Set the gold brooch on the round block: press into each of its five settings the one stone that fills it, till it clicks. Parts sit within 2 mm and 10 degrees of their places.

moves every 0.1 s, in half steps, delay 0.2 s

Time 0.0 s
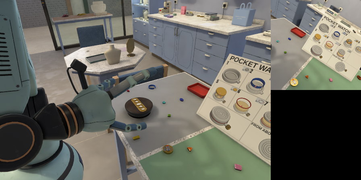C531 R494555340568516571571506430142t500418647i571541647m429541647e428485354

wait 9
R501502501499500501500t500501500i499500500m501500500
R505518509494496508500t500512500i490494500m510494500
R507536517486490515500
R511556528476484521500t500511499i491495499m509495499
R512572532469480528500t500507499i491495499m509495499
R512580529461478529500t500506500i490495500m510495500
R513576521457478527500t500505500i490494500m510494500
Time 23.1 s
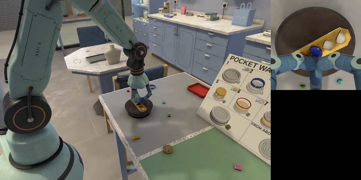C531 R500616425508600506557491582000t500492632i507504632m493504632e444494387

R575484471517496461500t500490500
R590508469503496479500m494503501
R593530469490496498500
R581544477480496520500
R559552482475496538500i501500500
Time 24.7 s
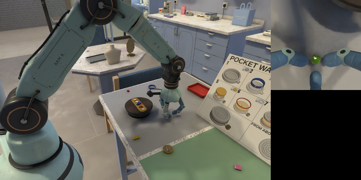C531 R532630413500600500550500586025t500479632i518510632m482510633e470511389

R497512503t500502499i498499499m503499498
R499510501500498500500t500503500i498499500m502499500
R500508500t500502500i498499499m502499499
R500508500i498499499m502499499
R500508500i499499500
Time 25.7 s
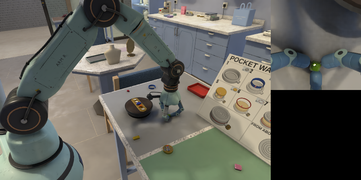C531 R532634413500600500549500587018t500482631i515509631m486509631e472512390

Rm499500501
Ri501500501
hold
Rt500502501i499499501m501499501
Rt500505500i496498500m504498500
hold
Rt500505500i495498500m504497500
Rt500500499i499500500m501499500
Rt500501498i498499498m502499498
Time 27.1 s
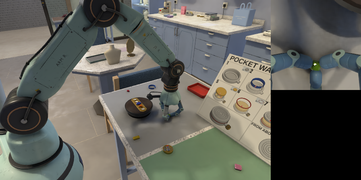C531 R532634413500600500549500587013t500486632i513507632m488507632e472512390

R497444503500502500500
R483426507500504500500
R465416515500506500500
R442428528500506500500
R423454536500506500500
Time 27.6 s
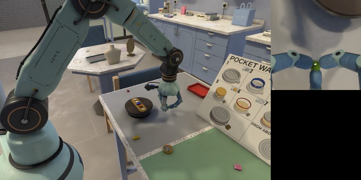C531 R530622414500600500550500586012t500486632i512507632m488507632e465506388

R411482541499506501500
R405502544499506501500
R413512540501506501500
R424514535501504501500
R442512528
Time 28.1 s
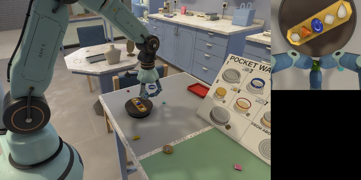C531 R506612425501600500556500583012t500486632i512507632m488507632e449496388

R461506519
R478502509501502501500
hold
hold
R501508501
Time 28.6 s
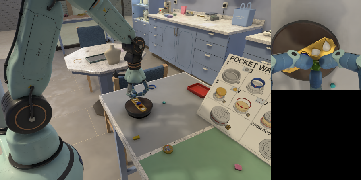C531 R494614431500600500558500582012t500486632i512507632m488507632e443494389

R501518501499498501500
R501524501
R501526501
R500524500
R500518500
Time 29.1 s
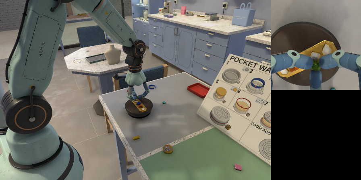C531 R494618431500600500557501582012t500486632i512507632m488507632e445495391

R499512499
R500508500
hold
hold
hold
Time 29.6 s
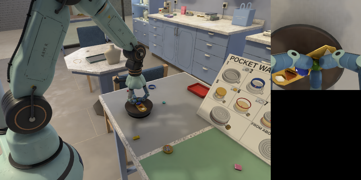C531 R494622431500600500557501582012t500486632i512507632m488507632e448497393

R499500499m503499499
Rt500501500i498499499m502500499
Ri499500500m501500500
Rt500499500i501501500m499500500
Rt500497500i502501500m498501500
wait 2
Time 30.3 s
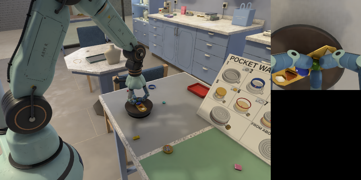C531 R494622431500600500557500582013t500486632i513507632m487507632e448497392

Ri501501500m499501500
R500494500t500499500m499501500
R500488500t500505501i496498501m504498501
R501488499m504498501
R500492497t500505500i496498500
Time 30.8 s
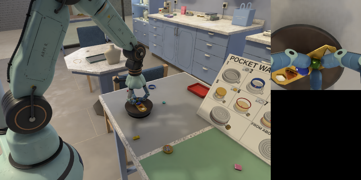C531 R494621431500600500557500582018t500483632i515508632m485508632e447497392

Rt500505500i495497500m505497500
R500500500t500505500i495497500m505497500
R500504500t500505500m505497500
R500508500t500505500i495497500m505497500
R500508500t500502499i497498498m503498498
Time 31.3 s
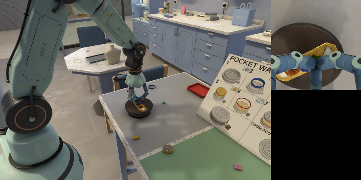C531 R494620430500600500557500582004t500491633i509505633m491505633e446496391

R500508500t500503498i496498497m504498497
hold
hold
hold
R497486508506498495500
R492464521512496487500i496498498
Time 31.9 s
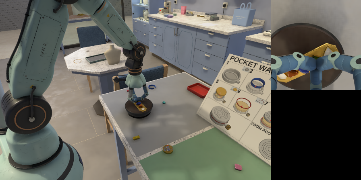C531 R494621430500600500557500582000t500493633i507504633m493504633e447496392

R483452539523492474500t500499499i500500499m500499499
R477458555533488465500t500492500i505503499m494503499
R473472575535486467500t500488501i509505499m490505499
R470486590530484474500t500490500i509505500
R470506602516480488500m494504501
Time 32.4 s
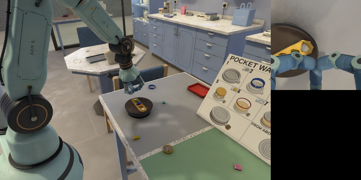C531 R491611441520596520548473583005t500489633i509505632m491505632e436490385

R471524606500478503500t500498499
R476542593479482516500
R481552575464486526500
R488558553460488527500
R494558535465490523500
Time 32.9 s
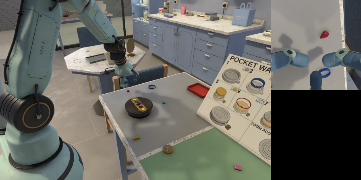C531 R483616467516596522534474590023t500481632i517510632m483510633e438495397

R496550520478494514500
R498538507491496508500
R499522501
R500506500500500500500
R500500500
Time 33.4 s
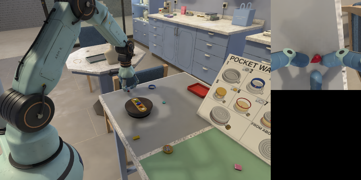C531 R481629473500600500530500596023t500481632i517510633m483510633e448511415

hold
hold
R500504500500498500500
R499510501500494500500t500501500m500499500
R497512503500494500500t500502499i498499498m503498498
R497510503500494500500t500502500i498499500m502499500
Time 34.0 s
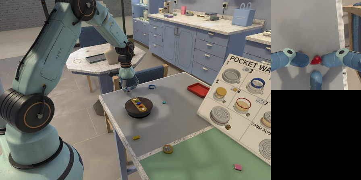C531 R481631474500600500528500596023t500481632i517510633m483510633e448511416

R499508501t500502500i498499499m502499499
R500508500t500501500
R501508499t500500501i500500501m500500501
R500508500t500501499i499499499m502499499
R500506500t500500501i500500501m500500501
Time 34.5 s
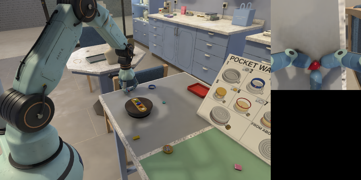C531 R481633474500600500525500597018t500483632i515509632m485509632e448513417

R500500500
hold
hold
hold
Rt500499500
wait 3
Rt500505500i496498500m504498500
hold
Rt500505500i496498500m504497500
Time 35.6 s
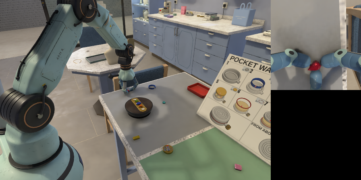C531 R481633474500600500525500597018t500483633i515509632m486508632e448513418

Rt500502500i496498500m502499500
Rt500501499i498499499m502499499
Ri498499498m502499498
hold
R500498500t500502498i497498497m503498497
R500492500500504500500i497498498
R500482500500514500500
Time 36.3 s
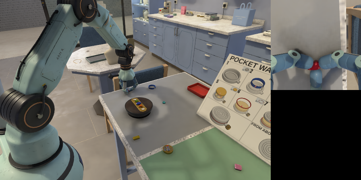C531 R481633474500600500525500597010t500487632i511507632m489507632e448513418

R501468499500526500500
R502456496499538499500
R502450493499550499500
R504448489500558500500
R505452485500560500500
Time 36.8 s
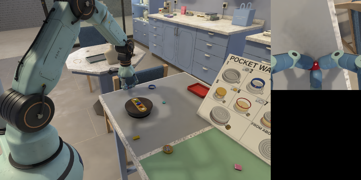C531 R481627473500600500543500590010t500487632i511506632m489507632e447510415

R507458481500560500500
R507466475500560500500
R509472471499560501500
R511478467499560501500
R511484464499560499500
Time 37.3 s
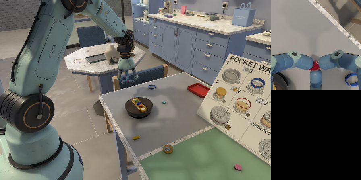C531 R483614469500600500585500553010t500487632i511506632m489507632e444503407

R512490463499560499500
R511496461499560499500
R512500460499560499500
R514502458500560500500
R512506460500560500500
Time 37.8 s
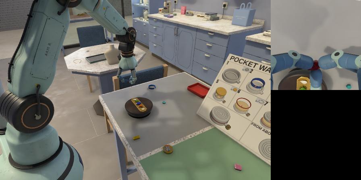C531 R486611459500600500600500498010t500487632i511506632m489507632e443499401

R513508457499560499500
R514508453499560499500
R516508451500558500500
R514510453500552500500
R513508457499542499500
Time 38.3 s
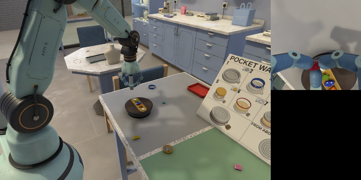C531 R489612447500600499582500443010t500487632i511506632m489507632e443496395

R509504465499528499500
R507500478499516499500
R502500490
R501500499500502500500
hold
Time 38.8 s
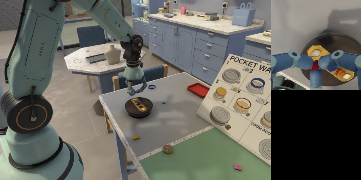C531 R493614436500600499558499419010t500487632i511506632m489507632e444495391

hold
R499510499
R499520499501502501500
R499526499
R499526499
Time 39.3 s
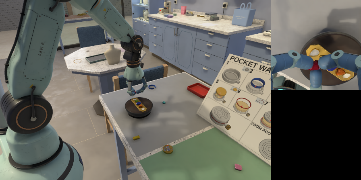C531 R493614436500600500557499418010t500487632i511506632m489507632e444495392

R499524499
R500522500
R500514500m502497499
R500508500
hold
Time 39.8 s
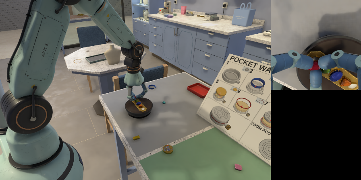C531 R492621436500600500557500418010t500487632i511506632m489507632e447497394

hold
hold
Rt500501499i499499499m502499499
Rt500501500i500500501m501500500
Rt500498500i502501500m498501500
Rt500497500
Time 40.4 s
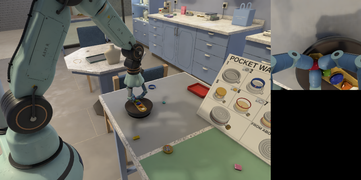C531 R492622436500600500557500418010t500487632i511506632m488506632e447498394

Rm498501500
Rt500499500i501501500
R500498500i501501500m499501500
R500492500
R500488500t500505501i496498501m504498501
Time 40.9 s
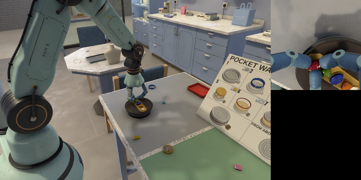C531 R493622436500600500557500418015t500484632i513507632m486507632e447498394

R497488500i497498501
R497492500t500505500i496498500m504498500
Rt500505500i495497500m505497500
R500502500t500505500m505497500
R500506500t500505500i496497500m505498500
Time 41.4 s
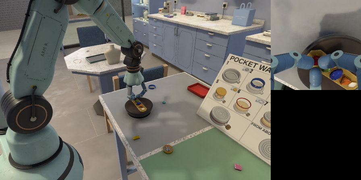C531 R492620436500600500557500418008t500489633i510506633m489506633e446497393

R500508500m503499499
R500508500t500502498i497498497m504498497
R500510500t500502498
Ri497498498m504498498
hold
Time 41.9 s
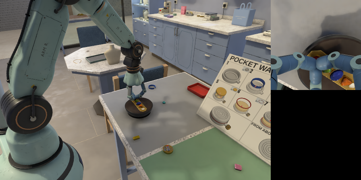C531 R492620436500600500557500418000t500493633i507504633m493504633e446497394

hold
R506486500505502493500
R517466501512502487500
R531454502521502476500t500499500i500500499m500500499
R545458503531504465500t500492500i506503499m494504499
R565470504531504462500t500488502i510506500m490506500
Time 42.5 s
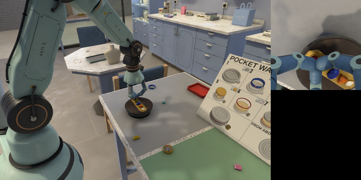C531 R493618436503600503556501417000t500492633i507504633m493504633e444495391

R582484508523504466500t500489500m490506500
R596508512511506482500
R600530513496508501500t500498499
R586544512482506522500
R563552508474504534500
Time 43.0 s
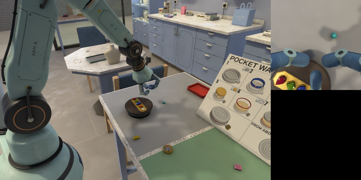C531 R514611438532592524553504415022t500480633i516509633m484510633e443493386

R542556505474504537500
R525554504478504533500
R513546502484502522500
R506536500491502511500
R501518501
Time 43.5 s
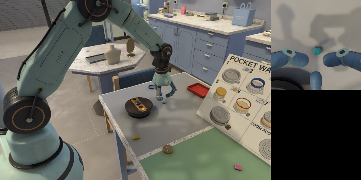C531 R528623440508600505549501413024t500480633i517510633m482510633e466512399

R500506500
hold
hold
hold
R500504500501498501500
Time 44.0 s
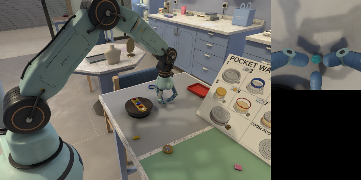C531 R529630440500600499548499412024t500480633i517510633m482510633e470517402

R500508500501496501500t500501500i499499500
R501512501503496500500t500503499i497498499m503498499
R501512501501496499500t500502500i498499500m502498500
R500510500t500502499i498499499m502498499
R500508500t500499500i499500500m500500501
R500506500t500500501i501500500m501500500
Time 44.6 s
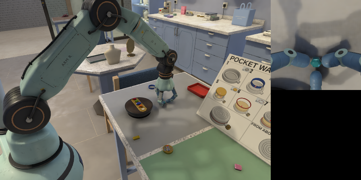C531 R530632440500600501551500414020t500482632i515509633m484509632e470518402

R500506500t500500501i501500500
R500506500
R500500500
hold
hold
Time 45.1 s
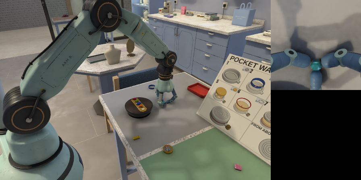C531 R530633440500600501551500414019t500482632i515509632m485509632e471518402

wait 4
Rt500505500i496498500m504498500
R500500500
Rt500505500i496498500m504498500
Rt500502500i496498500m504497500
Rt500501498i498499498m502499498
Rt500501498
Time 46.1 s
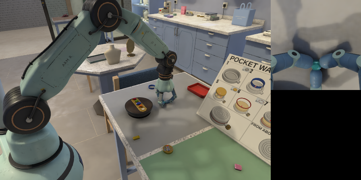C531 R530633440500600501551500414012t500487633i513507633m488507633e471518402

hold
hold
hold
R500492500500496500500i497498498m503498498
R500480500500492500500t500502499
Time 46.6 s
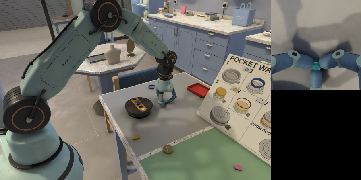C531 R530633440500600501551500414012t500487632i512507632m488507632e471518402

R497458497499484501500
R495438494499474501500
R484422485500462500500
R472420474501452501500
R457438463500446503500
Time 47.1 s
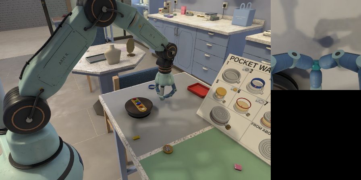C531 R529624439500600500561500421011t500487632i512507632m488507632e468514400

R444464451499444501500
R437488444499444501500
R433504439499446501500
R436512442500454503500
R441512448500464503500
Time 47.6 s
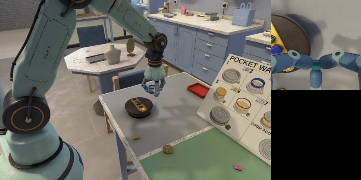C531 R516611428500600500592500461011t500487632i512507632m488507632e454500391

R456510462499474501500
R469506474500484500500
R485502486
R496500496499500501500
R500500500499500501500
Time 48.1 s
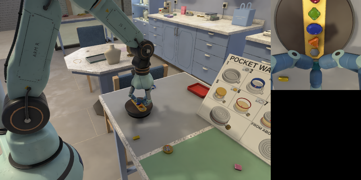C531 R502614415500600500600500491011t500487632i512507632m488507632e445493384

hold
R500502500
R500508500
R500518500
R501524501500502500500
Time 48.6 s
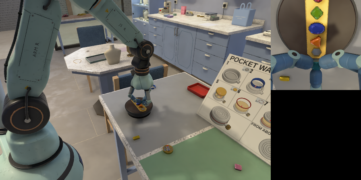C531 R502614415499600500600500491011t500487632i512507632m488507632e445493384

R501528501
R500526500
R499520499
R500512500
R500508500
